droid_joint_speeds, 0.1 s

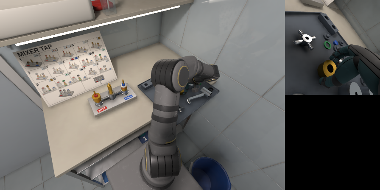R joints 31 35 -50 101 69 72 -117, 301 -361 26, 0 0 -100, 99 15 0, 51, tips 13 7 104, 20 71 105, 6 72 105. Torso joints 463. Base. Head -34 50. Camera 3 114 591, 53 -36 -76, -56 -83 0

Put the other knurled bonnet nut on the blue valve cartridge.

[0.00, 0.00, 0.00, 0.00, 0.00, 0.00, 0.00, 0.36, 0.000, 0.000, 0.000, 0.000, 0.000, 0.000, 0.000, 0.000, 0.000, 0.000, 0.000, 0.000, 0.00, 0.00, 0.00]
